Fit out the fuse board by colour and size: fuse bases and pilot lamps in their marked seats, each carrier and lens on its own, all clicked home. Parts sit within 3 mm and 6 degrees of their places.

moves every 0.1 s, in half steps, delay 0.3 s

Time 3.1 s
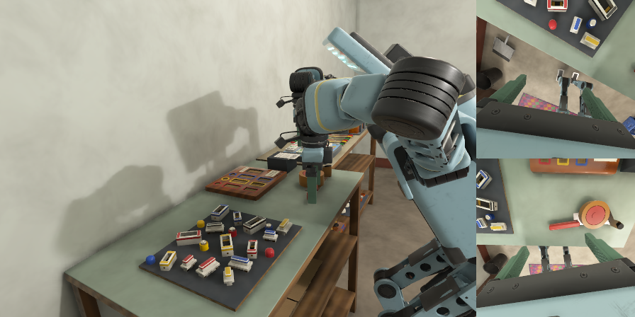C518 R555575522500600500533500594110e596534585 L545586431500600500532500595110e563519357

hold
R500494500e492514499 L500494500e507486503
R500478500e482528499 L500478500e518458509
R502460500500500502500e477528494 L500460500500500502500e525436512
R502448500e478516490 L500450502e527428511
R500450498e481504487 L502450500e522432510
R498456500e487498486 L500454500e516438509
R500462500e492496487 L500462500e510442510
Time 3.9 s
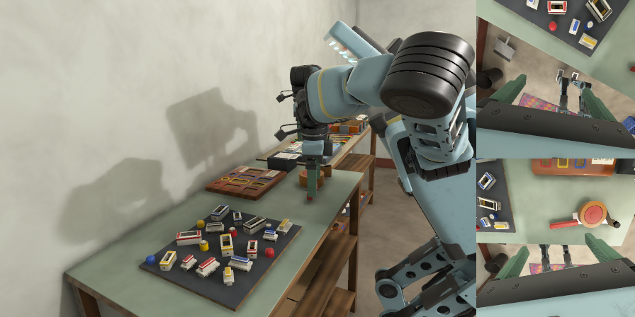C518 R555567521498600500533500594110e591538584 L545579431499600500532500595110e568507359

R500478500500500498500e496500491 L500478500500500498500e505446513
R498496500e497508494 L500494500e500468510
hold
hold
hold
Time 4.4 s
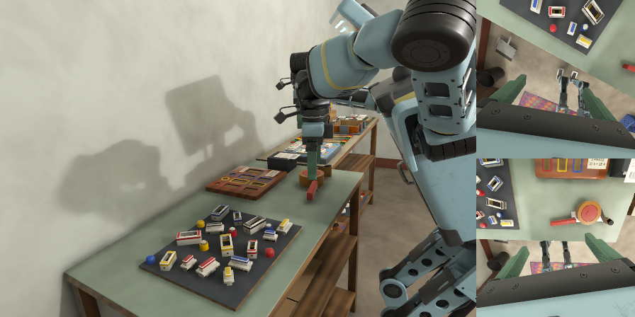C518 R555559521499600500534500594110e589538582 L545570431500600500532500595110e570494361

hold
B501501502
B505505510
B512513525
L495502497 B519521540
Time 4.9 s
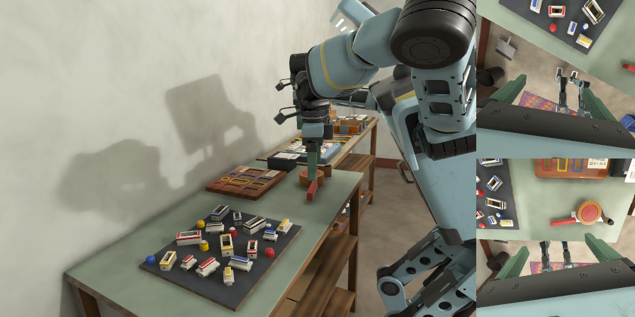C518 R555560521499600500533500594110e589539581 L545571431500600500532500595110e570493362

B525528552
B528532559
B529534562
B528533561
B526529556
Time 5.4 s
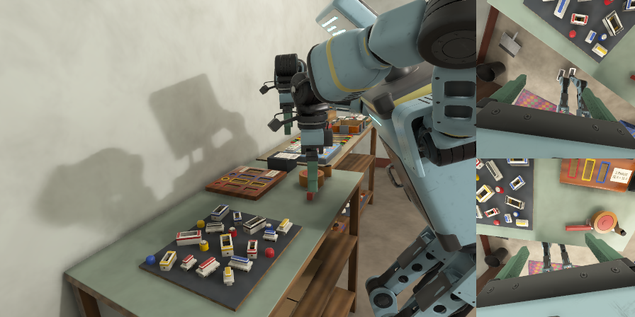C518 R537560502499600500521500598110e567539569 L538571412500600500519500598110e572493349

B522524546
B515517532
B507508517
hold
hold
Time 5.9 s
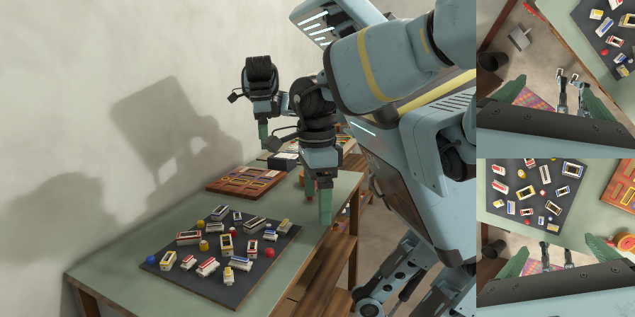C518 R512560466500600500500500600110e525539534 L533571378500600500498500600110e581493321

R501500504
hold
hold
hold
hold
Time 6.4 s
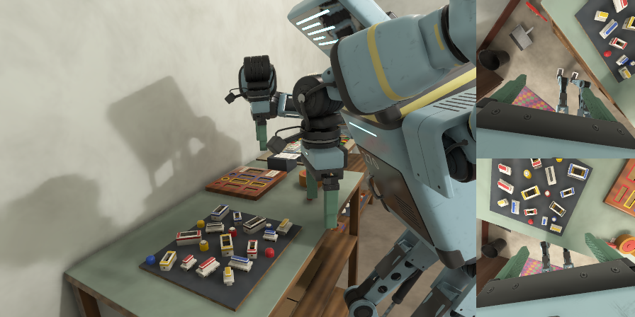C518 R513560466499600500499500600110e524539533 L534571377500600500497500600110e582493321

R483512485500510500500e499486492
R463526466500522500500e499468484
R451532456500526500500e497464472
R445532453500528500500e498460468
R442540452500528500500e494470454
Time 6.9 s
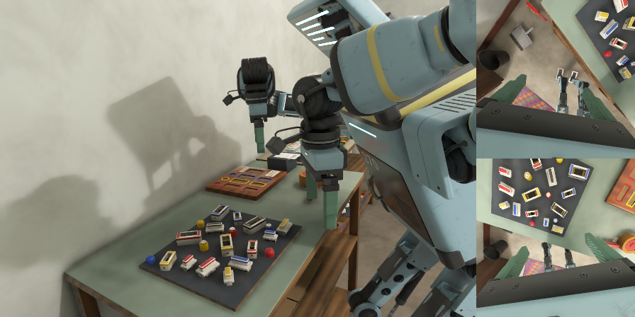C518 R510562463500600500504500600110e524538533 L534571377500600500497500600110e582494321

R442536450498526502500e493478450
R444538449498526500500
R444534451498526500500
R454532460500526500500
R466522470500526502500
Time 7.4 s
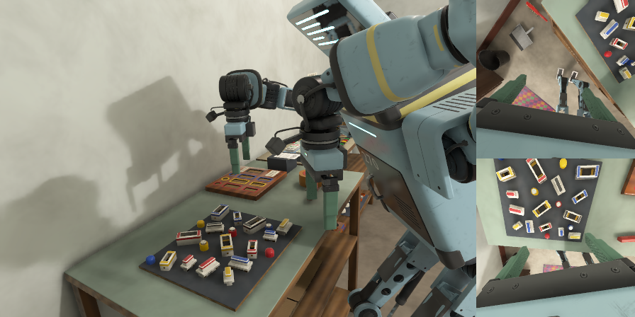C518 R495571451500600500529500596110e523530523 L534571377500600500497500600110e581493321

R480514481500528502500
R488508490500526500500
R495504495500516500500
hold
hold
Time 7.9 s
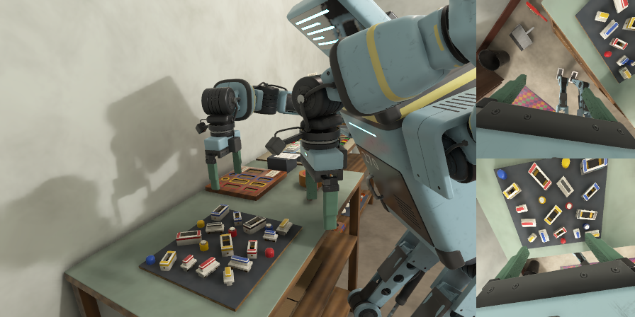C518 R486577443500600500552500586110e520532510 L534571377500600500497500600110e582493321

hold
hold
R483502507498516500460
R470508514498532500460
R474534513500538500460
R487562505500540500460
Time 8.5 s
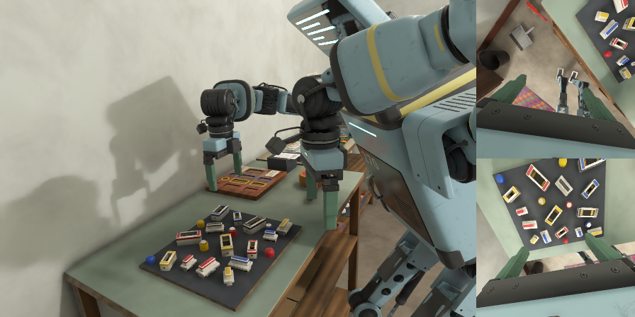C518 R485577442500600500556500583110e520532510 L534571377500600500497500600110e582493321

R492576503500540500465
R496578503500540500500
R498576502500538500500
R500576500500538500500
R498576500500540500500
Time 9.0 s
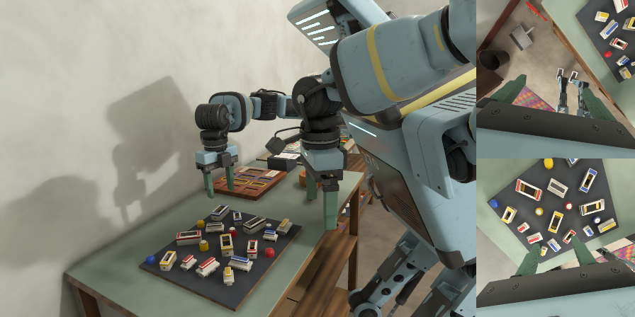C518 R480590444500600500582500557047e519540511 L534571377500600500497500600110e582493321

R500576498500540500500
R500568500500538500500
R500558500500536500500
R500540500500522500500
R502528500500508500500
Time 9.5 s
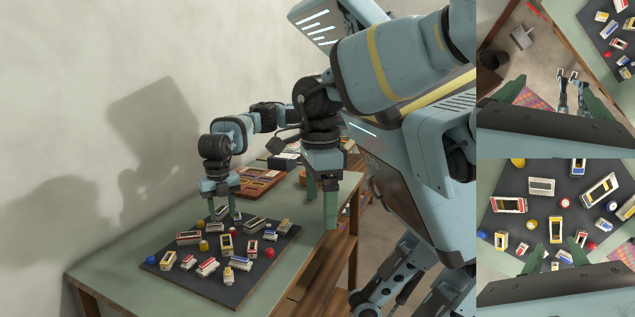C518 R480611445500600500597500524046e519550510 L534571377500600500497500600110e582493321

R500512500
hold
hold
R500514500
R500528500
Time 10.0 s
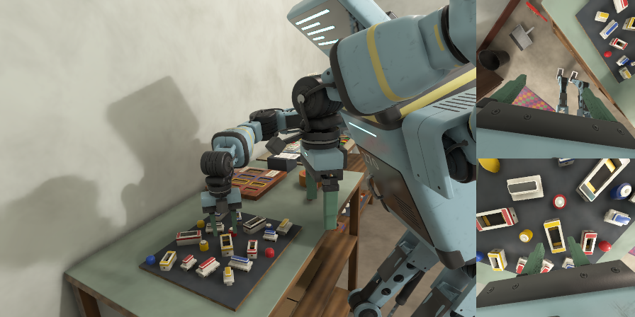C518 R480619445500600500599500510046e519554510 L534571377500600500497500600110e582493321

R500534500500502500500
R498530500
R500532502
R500532502
R500522500
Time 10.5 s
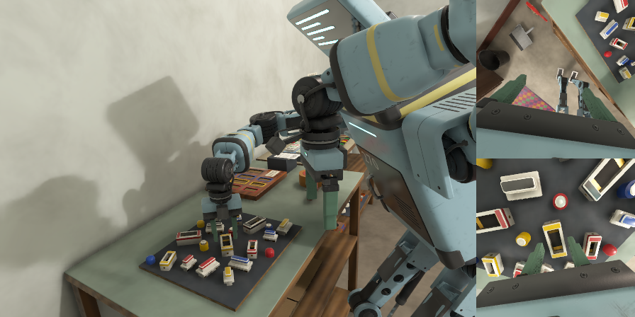C518 R480624445500600500600500510046e519556509 L534571377500600500497500600110e581493321

R500512500
R500506500
hold
hold
R500500500498500500460
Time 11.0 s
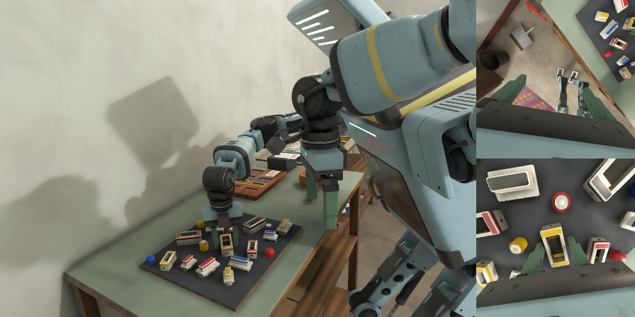C518 R480630445500600500600500509046e520560508 L534571377500600500497500600110e582493321

R500500500498500500460
R500500500500500500460
hold
hold
R500498500500500500460
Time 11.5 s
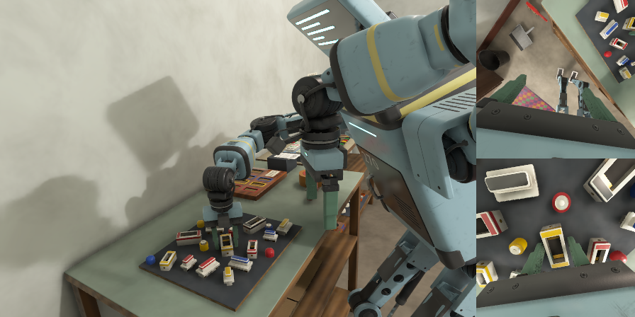C518 R480631445500600499600500509046e520560509 L534571377500600500497500600110e582493321

R500500500500500500490
R500500500500500500490
R500500500500500500490
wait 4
R500472500
R500444502
R499422516e497450525
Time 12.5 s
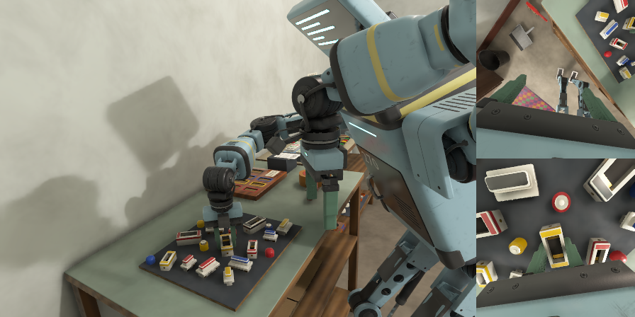C518 R480631445500600500600500510033e520560509 L534571377500600500497500600110e582493321

R503420536
R505434568500494500500
R508454596500488500500
R506474611500484500500
R507486613500480498500
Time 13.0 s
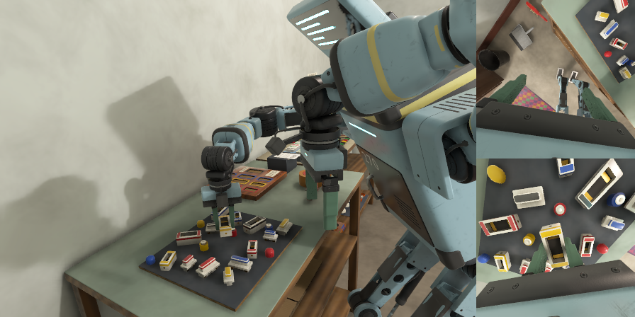C518 R480613452499600499599501511033e520550518 L534571377500600500497500600110e582493321

R509494612502476498500
R509498614500476500500
R507500615500476500500
R507500615500476500500e549494580
R509500612500476500500e550492572
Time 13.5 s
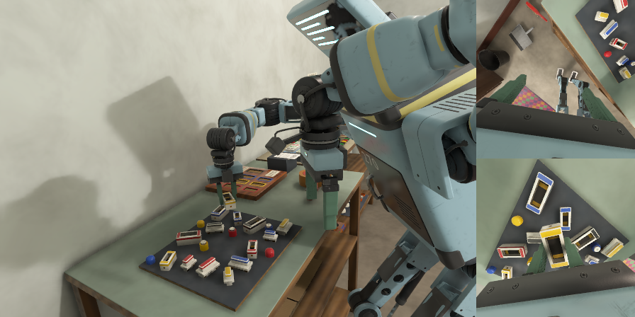C518 R483609482500600499595501530033e528548545 L534571377500600500497500600110e582493321

R509498612500476500500
R509500612502476500500
R507498615502476500500
R507500613500478500500
R507500613500478500500
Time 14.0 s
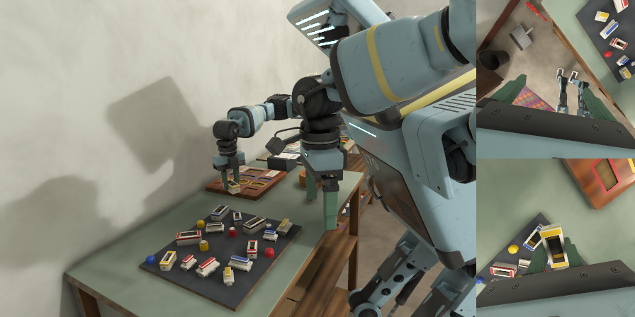C518 R485609513500600499586501550033e543547564 L534571377500600500497500600110e582493321

R509500612500476500500
R509500612500474500500e545496532
R507506613500476500500e544496528
R506512611500476500500e539502523
R508526600502476500500e530508517
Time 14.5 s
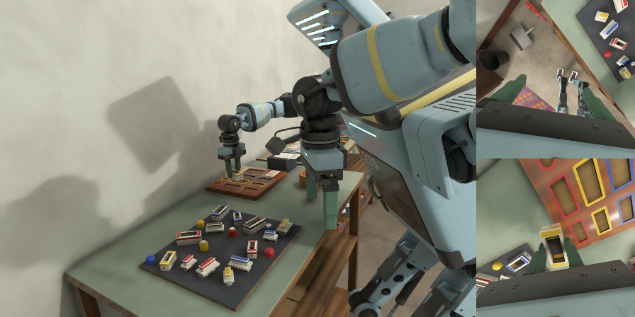C518 R488610540500600499575501566033e555548574 L534571377500600500497500600110e582493321

R506534586502476500500
R503540562500480500500
R503542538500486500500
R501534518
R501524508
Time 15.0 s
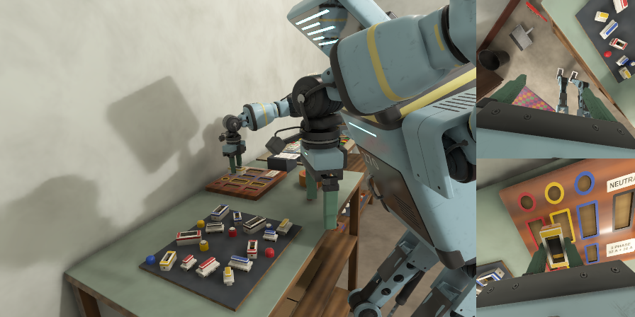C518 R490616567501600499559500581033e564549580 L534571377500600500497500600110e582493321

R500514502
R500508500
hold
R500500498
hold
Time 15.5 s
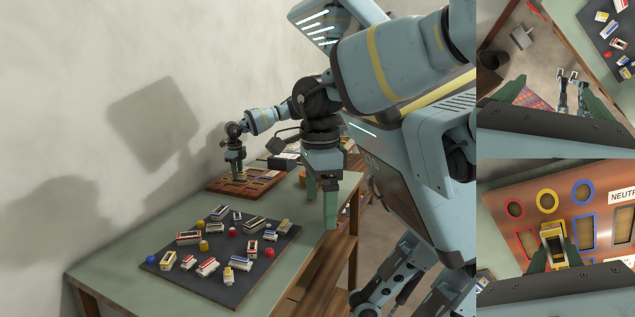C518 R490623571501600499555500583033e564552580 L534571377500600500497500600110e582493321

R500500500
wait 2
R502504500
R504508499
R506510499500502502500
R506510499
R506508499
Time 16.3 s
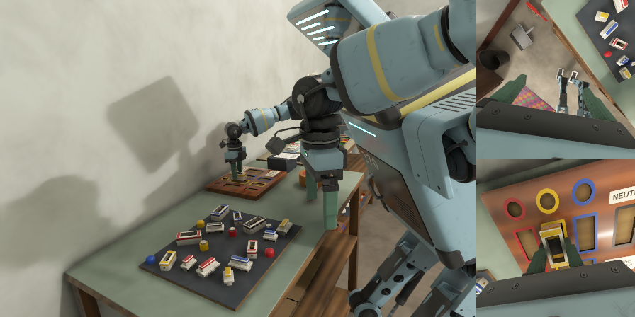C518 R490624571501600499555500583033e564552580 L534571377500600500497500600110e582493321

R502504500
R500506502
R500510500
R500508500
hold
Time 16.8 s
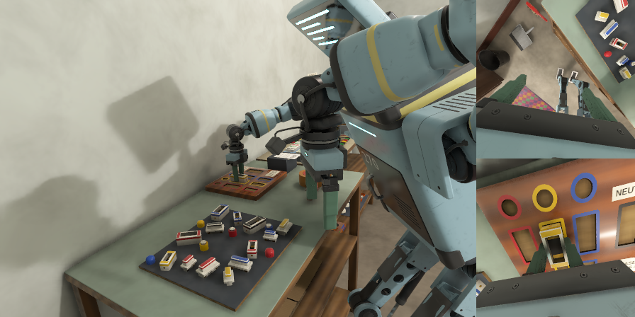C518 R491626570500600499556501583033e565553580 L534571377500600500497500600110e582493321

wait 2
R500510500
R502522500
R502530500
R502536500
R502536500
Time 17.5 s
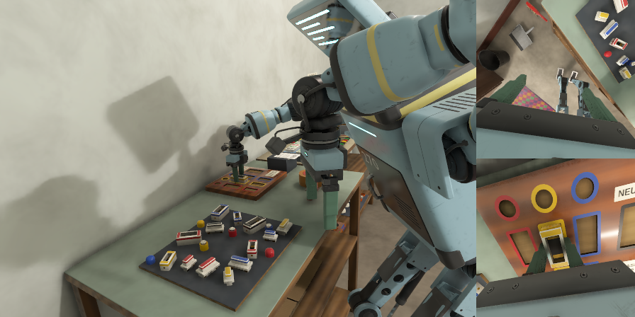C518 R491628571500600499556501583033e565553580 L534571377500600500497500600110e582493321

R502534500
R502518500
R502502500
R500496500
R500494500
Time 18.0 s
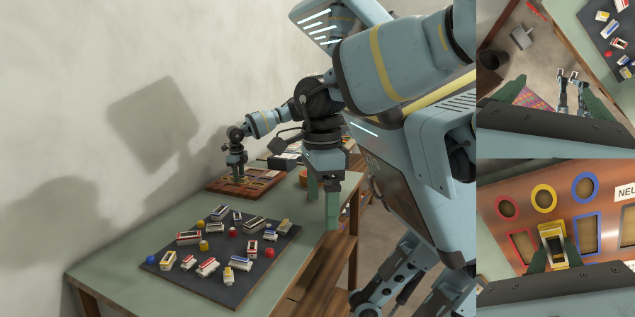C518 R491628571500600500556500583033e564553580 L534571377500600500497500600110e581493321

R500492500
hold
hold
R500494500498500500510
hold
hold
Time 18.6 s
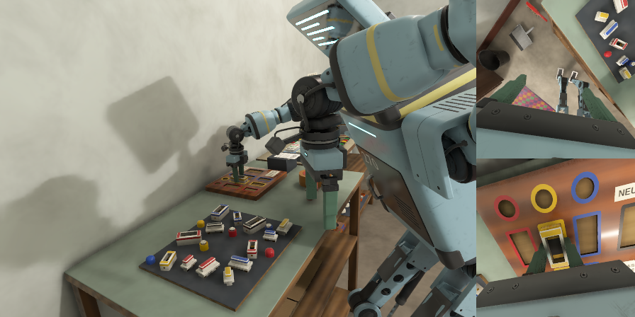C518 R491628571500600500556500583033e565553580 L534571377500600500497500600110e582493321

hold
hold
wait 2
R502502500
R502488500
R500460498
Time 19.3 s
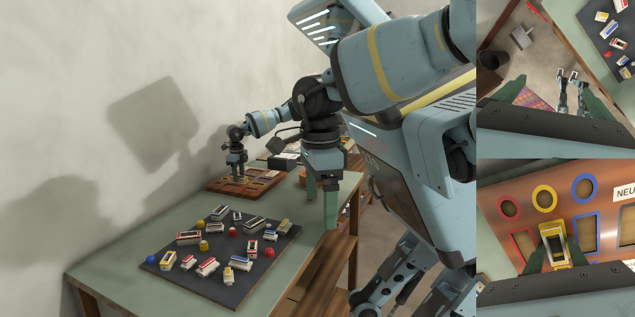C518 R491627571499600499556501583043e565553580 L534571377500600500497500600110e582493321

R497442486500508500503
R492440467500524498500e489476496
R486452448500536498500
R481466432500538500500
R482480424500538500500
